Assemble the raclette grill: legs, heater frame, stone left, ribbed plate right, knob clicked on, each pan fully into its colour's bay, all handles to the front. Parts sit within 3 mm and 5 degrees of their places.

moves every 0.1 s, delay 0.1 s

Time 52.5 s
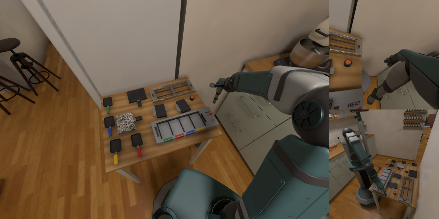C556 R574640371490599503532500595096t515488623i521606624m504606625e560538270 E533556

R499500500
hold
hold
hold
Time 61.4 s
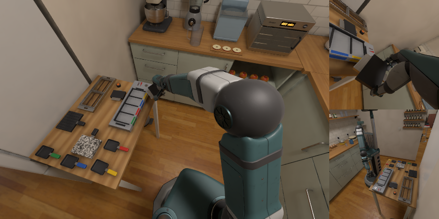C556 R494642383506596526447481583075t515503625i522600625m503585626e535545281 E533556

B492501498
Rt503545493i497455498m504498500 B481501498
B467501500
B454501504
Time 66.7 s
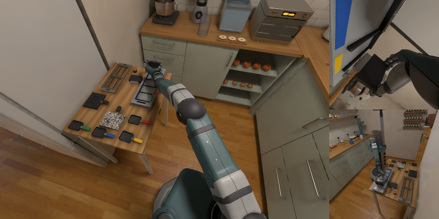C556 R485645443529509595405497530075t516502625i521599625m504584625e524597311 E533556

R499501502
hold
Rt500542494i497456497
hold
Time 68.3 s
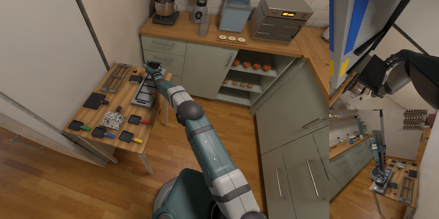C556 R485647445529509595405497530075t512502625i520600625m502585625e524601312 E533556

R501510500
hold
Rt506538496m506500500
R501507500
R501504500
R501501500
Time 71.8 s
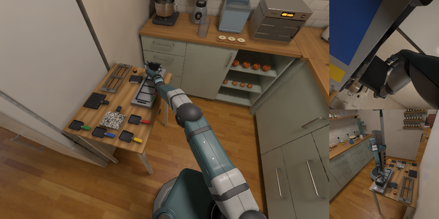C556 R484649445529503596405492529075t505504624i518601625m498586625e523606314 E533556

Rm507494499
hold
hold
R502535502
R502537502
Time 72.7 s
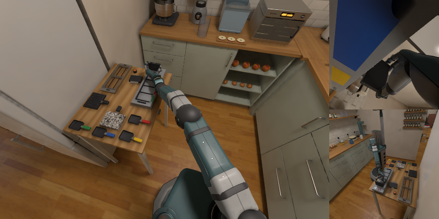C556 R484650446529503596405489529075t501505624i517602624m495588625e523609315 E533556

hold
hold
hold
hold
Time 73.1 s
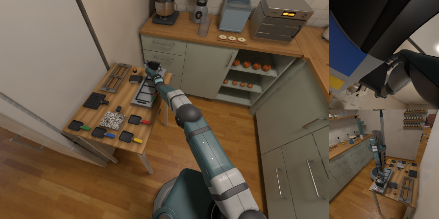C556 R484648445529502596405487529074t504505624i522601625m500587625e524607313 E533556

R501510501497500496500
R501508500497500495500
R501506501497500494500t509544494i498462501
R501504501496500493500
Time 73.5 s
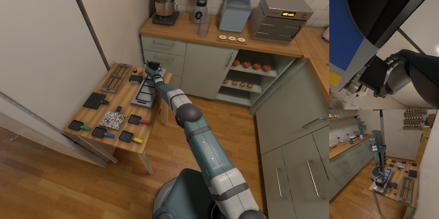C556 R484648445529502596405490529075t507504625i522601625m501587625e524606313 E533556

R501502500496500493500
R502501498497500494500t505543493i499462500
R503501494498500496500t503544492i499460500
R503502490
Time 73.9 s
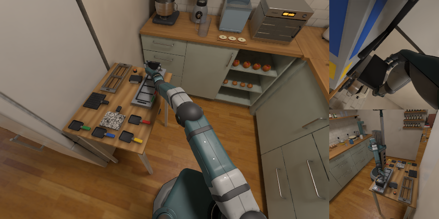C556 R485647445529503596404497529075t510505625i522602624m501587625e524603312 E533556

R503502490499500498500
R502502492
R502502495t506543493i496461500m502495500
hold
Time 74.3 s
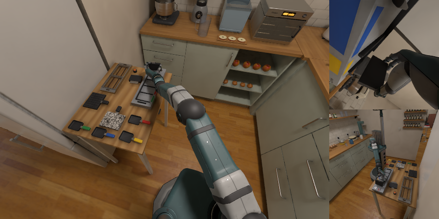C556 R485647441529503596404499529073t506506625i525602625m502586625e524597311 E533556

hold
hold
R500502499499500501500t507542494i496462500
R500502499498500503500
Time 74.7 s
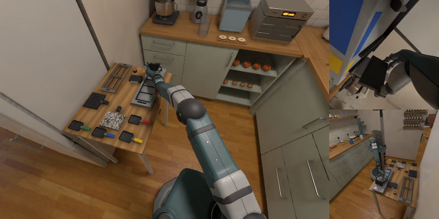C556 R485647440529503596404499529073t505506625i525602625m502586625e524596311 E533556

R501501499497500504500
R501500499497500505500
R500500499497500505500t509542494i495462500
R500500499498500505500
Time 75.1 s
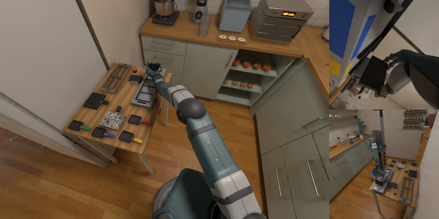C556 R486647440529507595405494529073t504506624i526601625m503586625e524595311 E533556

R501500499498500505500
R501499499498500505500t510542494
R500499499498500505500
R500498499498500504500
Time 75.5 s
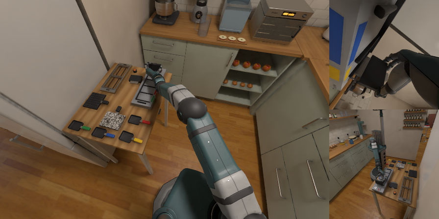C556 R486648439529513595405488530073t505505625i526601625m503585625e525594311 E533556

hold
Rt508541494i494463500m501497500
R500499500
hold
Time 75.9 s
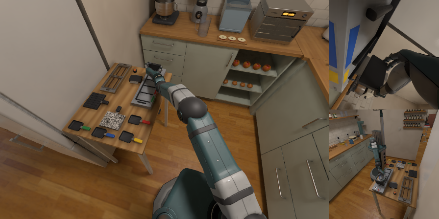C556 R486647439528515595406485531073t507505625i525601625m503585625e525594310 E533556

hold
hold
R501499500501500500500t506540495i495464501m502498500
R501499500502500499500
R500499500503500499500
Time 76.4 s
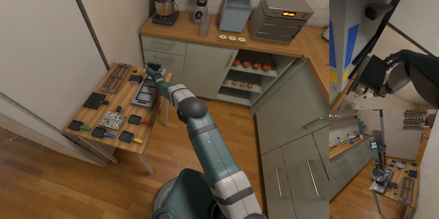C556 R486647439528515595406485530073t508505625i524601625m503585625e525594310 E533556

R500499500504500499500
R500499499504500498500
R500500499503500498500t505541494i495463500
R500502500
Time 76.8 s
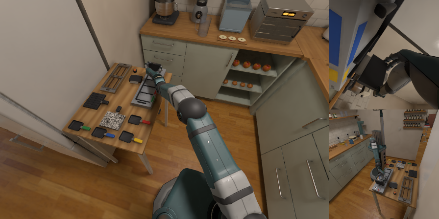C556 R486647439529509595406486530073t508505625i524602625m503585625e525595311 E533556

R500504500
R501506500
R501506500
R500508500t506539495i496464501
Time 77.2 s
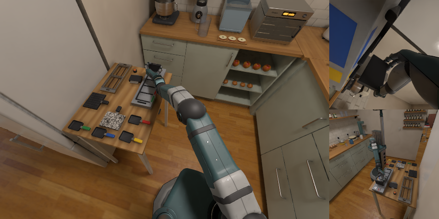C556 R486648440529508596405486529073t507505625i524602625m503585625e524597311 E533556

R500510500
R500510499
Rt508539495
Rt509539495
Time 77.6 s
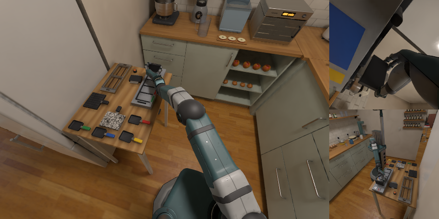C556 R486648440528507596406485529073t505506624i524602625m502586625e524598312 E533556

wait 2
R501507500
R501504500
R501501500
R500498500
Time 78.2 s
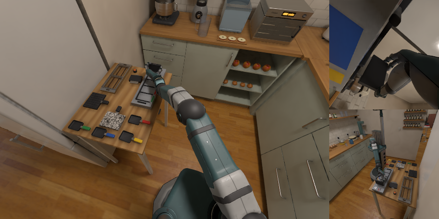C556 R486648440528507596406485529073t505505625i524602625m502586625e524598311 E533556

R500495500
R501494500
R501495500
hold
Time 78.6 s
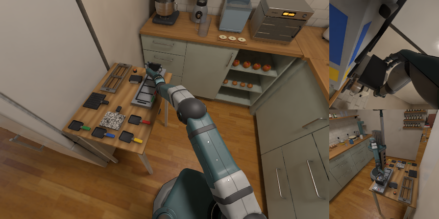C556 R486646439529508595405486529073t507505625i525602625m503585625e524595311 E533556

R500499500
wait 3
R500500500501500500500
R500501499502500500500
R500502499502500500500
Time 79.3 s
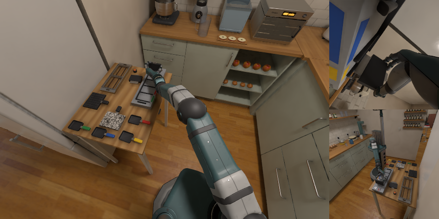C556 R486646440529507596405486529073t507505625i525602625m503585625e524595311 E533556

R500503500502500500500
R500503500
R500504500
R500505499
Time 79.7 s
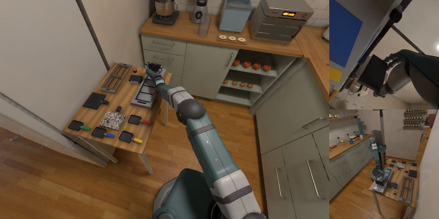C556 R486647439529505596405486529073t507505625i525602625m503585625e524597311 E533556

R500506499
R500507500
R500508500
R501507500
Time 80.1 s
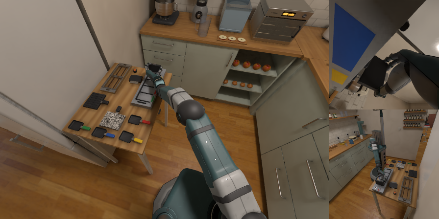C556 R486649440529504596405485529073t505506625i525602625m503585625e524599312 E533556

Ri495463500
hold
hold
R502507500498500499500
R502509500497500500500t511539495m502496499
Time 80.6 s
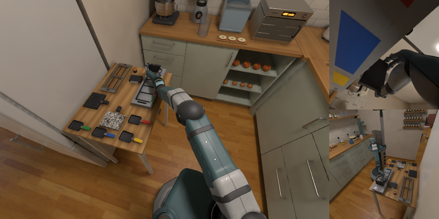C556 R486650440528504596405485529073t504506624i524602624m503586625e524600312 E533556

R502512500496500500500
R502513500495500500500
R502514500495500500500
R503515500495500500500
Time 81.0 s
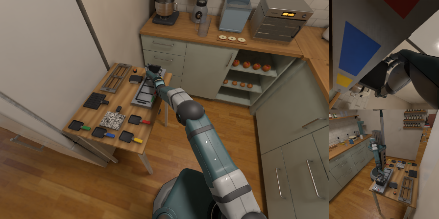C556 R486651440528508596406485529073t504506624i524602624m502586625e524600312 E533556

R503516500494500500500t512539495i496462500m503496500
R503516500494500500500
R503515500495500500500
R503516500495500500500
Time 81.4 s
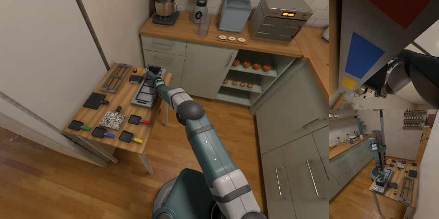C556 R486653440528513595406485530073t504506624i523602624m501586625e524600312 E533556

Rt512540495i497464501m503496500
hold
hold
R502511499
R501506499
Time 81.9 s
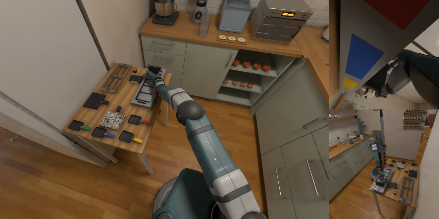C556 R486654440528514595406484530073t503506624i523602624m500586625e524600312 E533556

R501502500
R500499500t509531498i498472502m502497500
R500499500t502511500i498491502m500499500
Rt498499500i499501500m499502500
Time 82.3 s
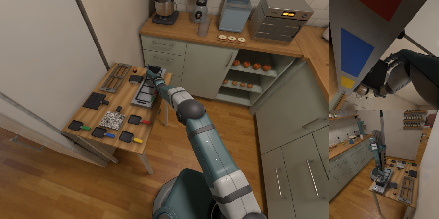C556 R486653439528516595406486531073t506505625i524602624m502585625e524598311 E533556

Rt497498500i499504500m499504500
Rt498496500i499505499m499506500
Rt504488499i498504499m501521500
Rt509486498i498501500m503521500
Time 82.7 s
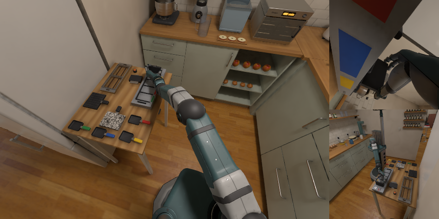C556 R486653439528516595406486531083t504501624i523607624m500590625e524598311 E533556

Rt509491499i499497501m503512500
Rt506497500m502501500
Rt503500500m501498500
Rt502500500
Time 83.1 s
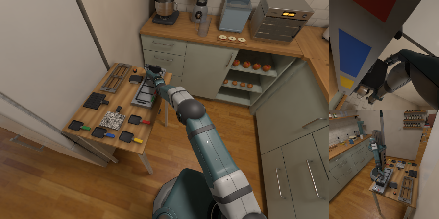C556 R486653439528516594406486531096t513489623i522605624m503606625e524598311 E533556

hold
hold
R499497495m501500500
R497494488500499500500
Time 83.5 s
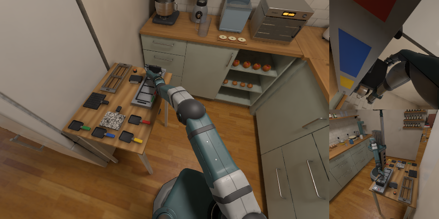C556 R486653439528516594406486531096t515489623i522605624m503605625e524598311 E533556

R495489480500498500500
R494486475499498500500t500498500i500501500m500501501
R497487474497499503500
R501490474494500506500m500501500
